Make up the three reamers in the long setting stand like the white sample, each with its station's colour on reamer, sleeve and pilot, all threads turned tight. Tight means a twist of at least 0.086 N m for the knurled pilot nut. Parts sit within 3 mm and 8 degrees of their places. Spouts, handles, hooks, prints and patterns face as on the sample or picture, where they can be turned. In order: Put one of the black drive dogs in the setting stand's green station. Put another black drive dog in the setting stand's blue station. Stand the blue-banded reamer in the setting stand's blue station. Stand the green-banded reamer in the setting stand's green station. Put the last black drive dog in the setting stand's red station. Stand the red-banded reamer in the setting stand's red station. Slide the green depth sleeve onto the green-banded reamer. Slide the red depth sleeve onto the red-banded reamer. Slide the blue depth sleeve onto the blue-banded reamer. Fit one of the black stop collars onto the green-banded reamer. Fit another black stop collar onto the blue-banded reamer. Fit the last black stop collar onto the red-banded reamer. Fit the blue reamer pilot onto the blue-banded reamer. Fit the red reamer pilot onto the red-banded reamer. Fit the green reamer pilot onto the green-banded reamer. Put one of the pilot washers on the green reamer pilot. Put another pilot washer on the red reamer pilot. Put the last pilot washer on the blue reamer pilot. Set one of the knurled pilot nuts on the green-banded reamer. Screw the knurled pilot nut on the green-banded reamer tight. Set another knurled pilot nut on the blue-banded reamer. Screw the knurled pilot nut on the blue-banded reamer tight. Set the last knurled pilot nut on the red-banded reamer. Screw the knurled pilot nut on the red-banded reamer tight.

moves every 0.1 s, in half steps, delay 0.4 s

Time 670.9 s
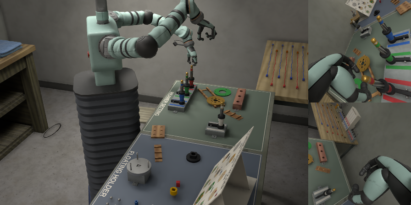C529 R556639644500600500598500519014t514521591i514558592m505536562e487623588 L550716755500600501447499585016t514481591i514440591m505463562e480656814

L502494499499400498500
L500496500499410496500
L497496495499450498500
L494498493502484499500
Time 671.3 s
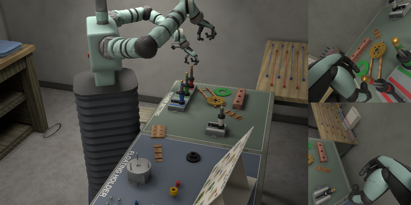C529 R555638644500600500598500519014t514521591i514558592m505536562e487623588 L549716755499600501404499528016t514481591i514440591m505463562e480650815

hold
L496498501500500500500
hold
hold
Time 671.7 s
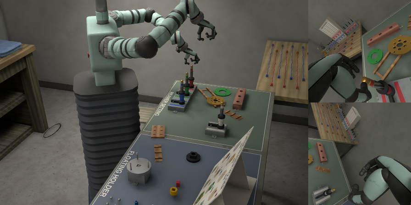C529 R556639644500600500598500519014t514521591i514558592m505536562e487623588 L549716754500600500401500487016t514481591i514440591m505463562e484651810

L499506504t500499500
L500514506t500496499i500503499m500500499
L502516506t500498500i500502500m500501500
L501514504t500497499i500503499
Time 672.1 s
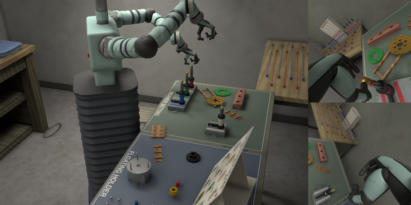C529 R555639644500600500598500519014t514521591i514558592m505536562e487623588 L549716754500600500401500487016t514481591i514440591m505463562e484651810

L499506504t501495498i501505498m500500498
L497500503t500501500i500501500m500499500
Li500499501m500500501
Lt500501501i500500502
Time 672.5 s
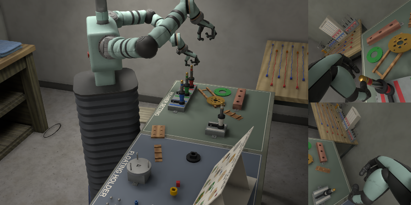C529 R555639644500600500598500519014t514521591i514558592m505536562e487623588 L549719754500600500401500487013t514478590i514442591m505464562e484653810

Lt500497501i500504501m500500501
Lt500496500
Lt500496500i500505500
Lt500497500i500505500
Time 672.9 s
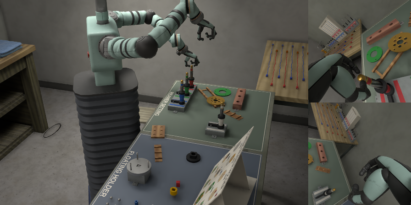C529 R555639644500600500598500519014t514521591i514558592m505536562e487623588 L549720755500600500401500487012t514478590i515444591m505464562e483654810

Li500505500
Lt500502500i500501500
Lt500496497i501505496m500500499
Lt501489494i502511493m500500497
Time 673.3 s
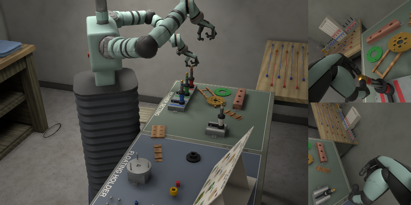C529 R555639644500600500598500519014t514521591i514558592m505536562e487623588 L549720755500600500401500487005t514474591i515449592m505463562e483654810

Lt502484492i503514491
L498496501500508500500m500500497
L498498501500546500500t501488495i502512494m500500497
L497498503501586502500t501493497i502508496
L495500503499596502500t500492496i500509495m500500497e483474523
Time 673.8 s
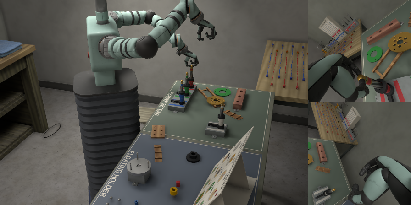C529 R555639644500600500598500519014t514521591i514558592m505536562e487623588 L549720755500600500401500487004t514473590i515451591m505463560e483654810

L497498503498588501500t500490495i498510494
L499498502498584499500t500487494i500513493m500500497
L501498502498584499500t500486493i502514491
L501498502498580499500t500485492i501515490m500500498
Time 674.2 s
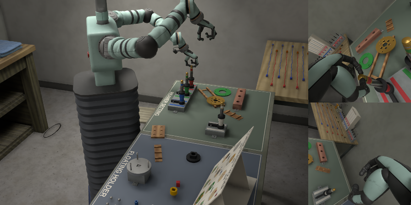C529 R555639644500600500598500519014t514521591i514558592m505536562e487623588 L549720755499600501407499537003t516473590i517451592m505463557e480651814

L498498501498554499500m500499498
hold
L496496499500504500500t499485492
L496496499t499489494i503512492
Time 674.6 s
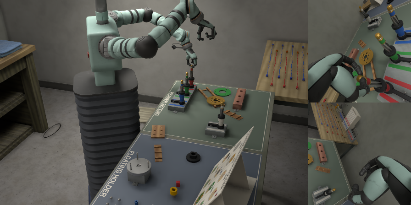C529 R555639644500600500598500519014t514521591i514558592m505536562e487623588 L550720755500600501446499584002t517472590i517451592m505463554e480655814

Lt498494497i502508495
Li502507495
hold
hold
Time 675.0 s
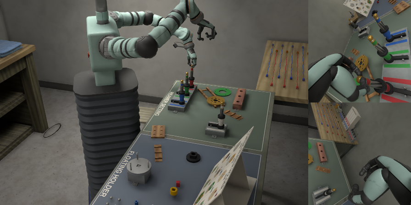C529 R555639644500600500598500519014t514521591i514558592m505536562e487623588 L549720755500600500454500589003t517472590i515451592m505462553e481656813

Lt499493497i501508496
L498496501t500495498i500505499
Lt500497499i500503500
Lt499502503i499497504m500501507
Lt500498502i500500502m500501510
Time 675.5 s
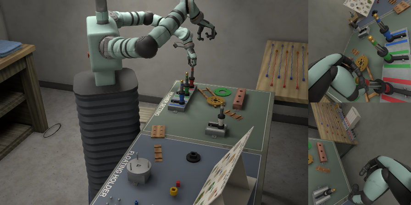C529 R555639644500600500598500519014t514521591i514558592m505536562e487623588 L550720755500600500454500589000t515468588i517457588m505462553e481656813

Lt499506502i498490502m500501506
Lt500510501i498486500
Lt499513501i498485500m500500502
Li499490500
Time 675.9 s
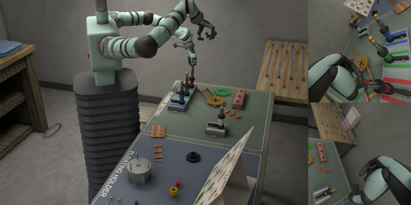C529 R555639644500600500598500519014t514521591i514558592m505536562e487623588 L550720755500600500454500589000t515467589i516458589m506463554e481656813

hold
Lt500502499
L496490501
L496474501
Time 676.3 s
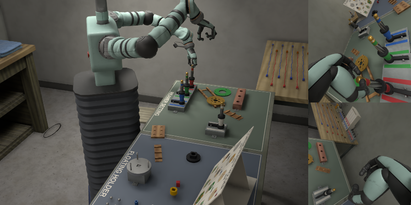C529 R555639644500600500598500519014t514521591i514558592m505536562e487623588 L550720755500600500454500589012t514478591i514443591m506464561e481656813

L499470502500484500500
L499482502500450500500
L496494501500424500500
L494496500500418500500e505456497
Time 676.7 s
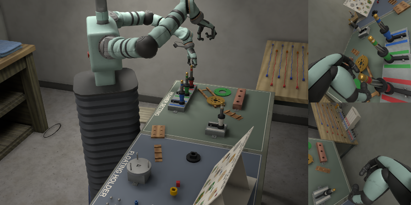C529 R555639644500600500598500519014t514521591i514558592m505536562e487623588 L549719755500600500454500589016t514481590i514440591m506464563e480655813

L495496497500418500500e505500495
L500498500500412500500
L501496502499402498500
L500496500499410496500
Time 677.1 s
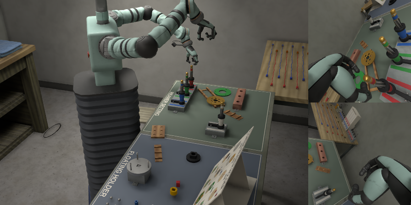C529 R555639644500600500598500519014t514521591i514558592m505536562e487623588 L549716755500600501422499563016t514481590i514440591m506464563e480645815

L497496495499450498500
L494496493502484499500
hold
L494498502500500500500
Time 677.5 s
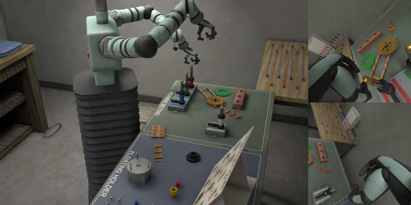C529 R555639644500600500598500519014t514521591i514558592m505536562e487623588 L549716755499600500400499501016t514481590i514440591m506464563e483648811

hold
hold
hold
L501506502t500499500i500501500
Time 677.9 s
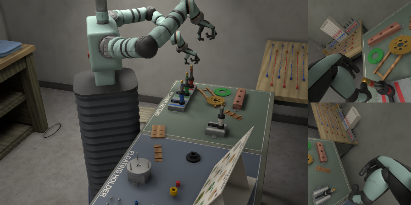C529 R556639644500600500598500519014t514521591i514558592m505536562e487623588 L549715754500600501401500486016t514481590i514440591m506464563e484648809

L501514504t500498500i500502500
L502518506t500495499i500505498m500500498
L500516506t500499500i500501500m499500500
L497510505t500496499i500504499m500500498
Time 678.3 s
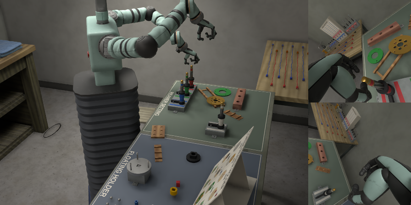C529 R555639644500600500598500519014t514521591i514558592m505536562e487623588 L549716754500600500401500487016t514481590i514440591m506464563e484649809

Lt500501501i500499501m500500501
hold
L498496501t500500501i500501501
Lt500496500i500504500
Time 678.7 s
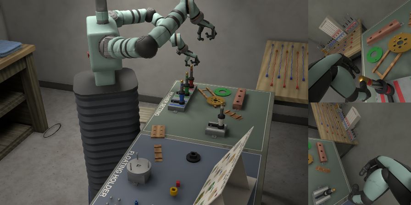C529 R556639644500600500598500519014t514521591i514558592m505536562e487623588 L549720755500600500401500487012t514478590i514443591m505464562e484651809

Li500505500
Lt501496500i501505500
Li501505500
Lt500498500i500505500
Lt500502500i500501500
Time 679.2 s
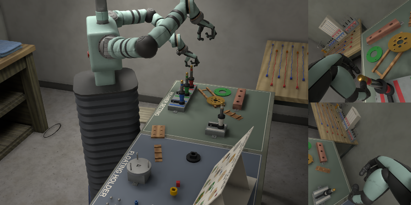C529 R555639644500600500598500519014t514521591i514558592m505536562e487623588 L550720755500600500401500487009t514476591i515446591m505464562e484651809

Lt500496497i501505497m500500499
Lt501489494i502510493m500500497
Lt502484491i503514491
L498496501500508500500t502486493i503513492m500500497
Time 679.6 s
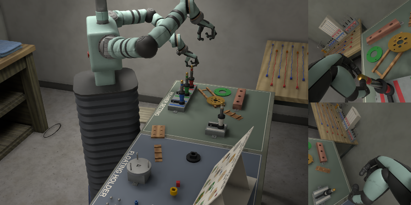C529 R555639644500600500598500519014t514521591i514558592m505536562e487623588 L550720755500600500401500487005t515475591i515450592m505464562e484651809

L498496501500546500500t502486493m500500497
L497498503501586502500t501490496i502510495
L495498503498594501500m500500497e483472523
L495498503498584501500t498488495i502512494
L499498502500578500500t498487493i503514492m500500497
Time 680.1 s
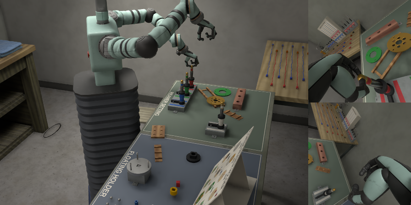C529 R556639644500600500598500519014t514521591i514558592m505536562e487623588 L550720754500600500400500494003t515473590i515451591m505464559e484651809

L502498501499578498500t498486492i502515490e498540501
L502498499498580499500t500487492i500513491
L496498501496562501500t501489495i501510495m500499499
L496498501498530501500t501492497i501507497
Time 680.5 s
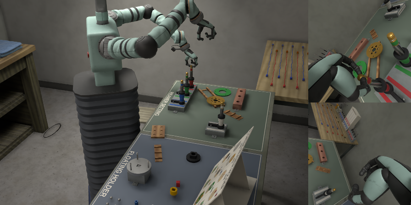C529 R555638644500600500598500519014t514521591i514558592m505536562e487624588 L549720755499600501417499556003t517472590i518451592m505464556e481647814

L496498501t499504503i499499503m500500508
Lt500498500i500501501m500500507
Li500502500m500500504
Lt500498499i500500499m500500501
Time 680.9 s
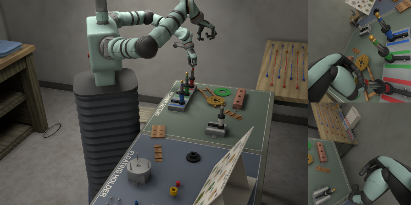C529 R556639644500600500598500519014t514521591i514558592m505536562e487624588 L550720755500600500454500589000t515467588i517458589m505463554e481656813

Lt500505502i499492501m500500501
Lt499511501i498485501m500500502
Lt499513501i498485501
Li498489500m500500502
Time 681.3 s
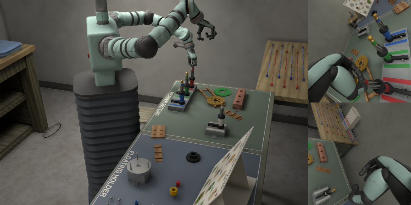C529 R555639644500600500598500519014t514521591i514558592m505536562e487623588 L549720755500600501454499589000t515467589i516458590m506463560e481656813

hold
hold
Li500499500
L498486501
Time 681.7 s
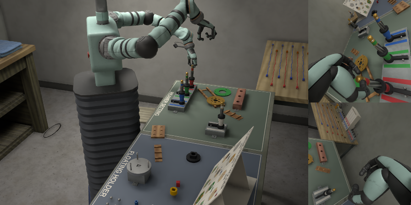C529 R556639644500600500598500519014t514521591i514558592m505536562e487624588 L550720755500600501454499589013t514479590i514443591m506463562e481656813

L498470501
L499470502500476500500
L497484503500442500500
L496494501500422500500
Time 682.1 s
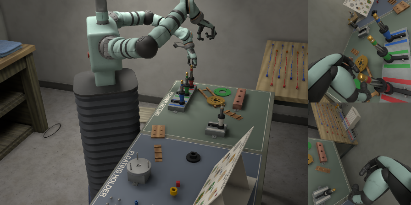C529 R555639644500600500598500519014t514521591i514558592m505536562e487624588 L550719755500600501454499589016t514480591i514440591m506463563e481656813

L494498500500418500500e500466500
L496498499500418500500e501510498
L500496500499410498500
L500496500499398498500
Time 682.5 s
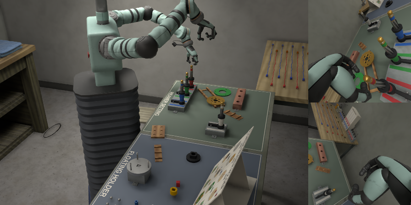C529 R555639644500600500598500519014t514521591i514558592m505536562e487623588 L550716755500600501425499566016t514481591i514440591m506463563e480645814

L499496498499416496500
L497496495501460498500
L493498496502490499500
L494498500
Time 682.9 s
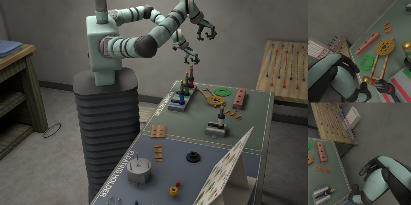C529 R555639644500600500598500519014t514521591i514558592m505536562e487623588 L549716755499600500400499505016t514481591i514440591m506463563e482648812

hold
hold
hold
L499506502t500499500i500501500
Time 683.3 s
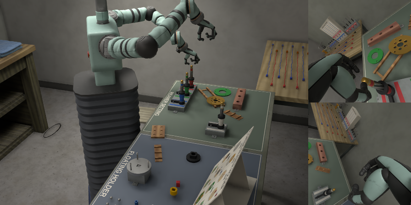C529 R556639644500600500598500519014t514521591i514558592m505536562e487623588 L549716754500600501401500487016t514481591i514440591m506463563e484648809

L499514504t500495499i500504499m500500499
L500516506t500498500i500501500
L500516506t501495499i501504499m500500498
Lt500501500i500501500m499500500
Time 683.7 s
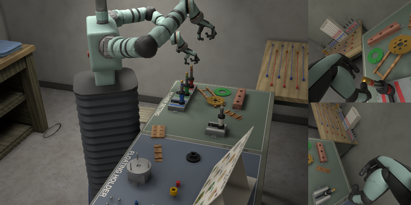C529 R555639644500600500598500519014t514521591i514558592m505536562e487623588 L549716754500600500401500487016t514481591i514440591m506463563e484648809

L499500502t500498499i500504499m500500499
Lt500503501i500498501m500500501
Lt500497501i500504501
hold
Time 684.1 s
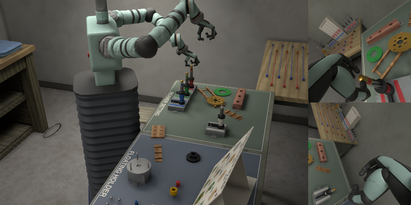C529 R555639644500600500598500519014t514521591i514558592m505536562e487623588 L549720755500600501401500487010t514476590i515444591m505463561e484651809

Lt500496500
Lt501497500i501505500
Li501505500
Lt500498500i500505500
Lt500499498i500503498
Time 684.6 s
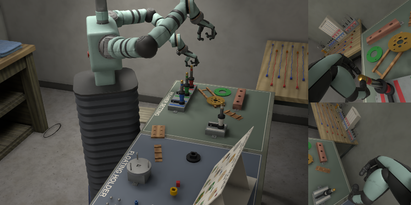C529 R555639644500600500598500519014t514521591i514558592m505536562e487623588 L549720755500600501401500487007t514475591i515447592m505464562e484651809

Lt501492495i502508495m500500498
Lt502486492i503513491m500500497
Lt502485492
L496498501500524500500t502483492i503515491m500500497
L496498501498568501500m500500497
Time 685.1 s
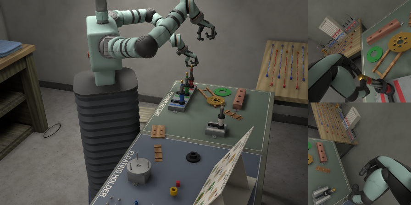C529 R555639644500600500598500519014t514521591i514558592m505536562e487623588 L549720755500600501401500487005t514474591i515451592m505464562e484651809

L496498501499592502500e479478528
L497500503500590500500m500500497e494466510
L499500502500582500500
L501498502500578500500e500516500
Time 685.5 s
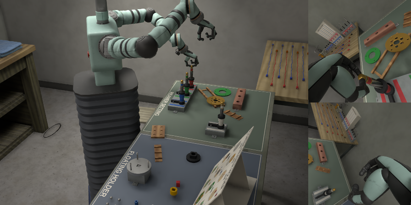C529 R555639643500600500598500519014t514521591i514558592m505536562e487623588 L549720754500600500401500510003t516472590i515451591m505463558e482650812

L501498502498578501500t498485491i504516489m500500498e493562504
L496500501498574501500t497487492i503515490
L494498500498546499500t498486491i504516489m500499498
hold
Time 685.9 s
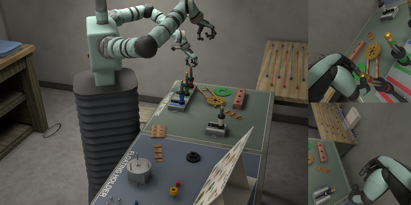C529 R555639644500600500598500519014t514521591i514558592m505536562e487623588 L550720755500600502426499567002t518471590i515450592m506463555e481647814

Lt499489493i503514491
Lt499490495i503512493
Lt499489493i503513491
Lt499488493i503514491
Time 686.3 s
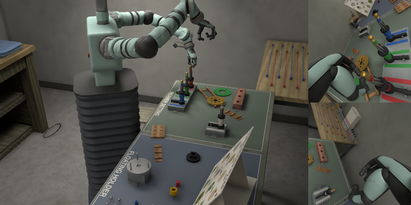C529 R556639644500600500598500519014t514521591i514558592m505536562e487623588 L550720755500600500453500588001t516471590i515452592m506463553e481656813

Lt499494497i501507496
Lt500501500i499500500
Li500499500
Lt500502500i500498500
Lt500503500i499497500
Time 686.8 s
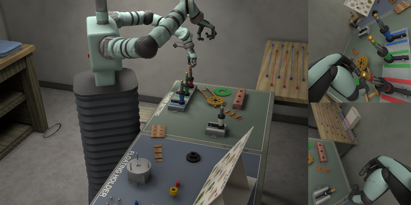C529 R555639644500600500598500519014t514521591i514558592m505536562e487623588 L549720755500600500453500588001t516471590i515452592m505462553e481656813

Lt500504500i499496500
L498498501t499509501i499491500m500501504
Lt498507501m500500505
Lt498505500i499494500m500500506
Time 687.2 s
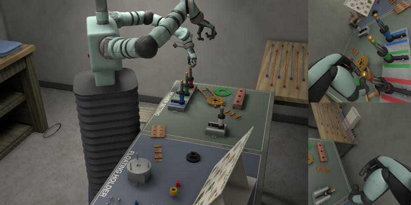C529 R555639644500600500598500519014t514521591i514558592m505536562e487624588 L549720755500600500453500588003t516472590i515450592m505462553e481656813

Lm500500505
Lm500500504
Lm500501503
L498498501500480500500
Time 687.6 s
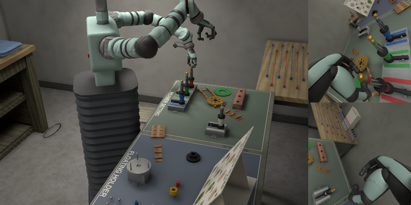C529 R555639644500600500598500519014t514521591i514558592m505536562e487624588 L549720755500600500453500588015t515480591i514442592m505463557e481656813

L498498501500446500500m500500501
L497496503500426500500e508428498
L494496502500426500500e505450497
L494496500500426500500e500506500
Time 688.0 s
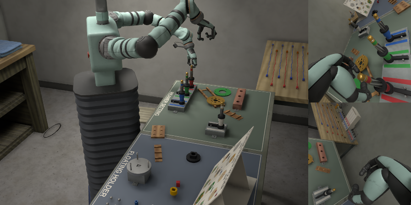C529 R555639644500600500598500519014t514521591i514558592m505536562e487624588 L550720755500600500448500585016t514480590i514441592m505464562e480655813

L498498499500422500500
L501496502499410498500
L501496502499406498500
L500496500499438498500
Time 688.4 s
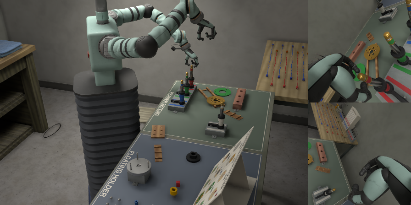C529 R555639644500600500598500519014t514521591i514558592m505536562e487623588 L549720755499600501411499546016t514480590i514441592m505463562e481647814

L500496500501476498500
hold
Lt500499500
Lt500498500i501503499
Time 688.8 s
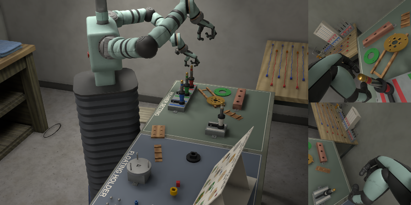C529 R556639644500600500598500519014t514521591i514558592m505536562e487623588 L549720755500600500401500489016t514480590i514441592m505463562e484651810

L496498501i500503500
Lt500496500i500505500
Lt500496500i500505500
Li500505500
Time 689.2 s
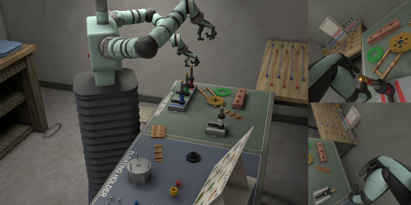C529 R555639644500600500598500519014t514521591i514558592m505536562e487623588 L550720755501600500401501487015t514480590i514441592m505463562e484651809

Lt500498500i500505500
Lt500498500i500505500
Lt500498500i500505500
Lt501497500i501505500
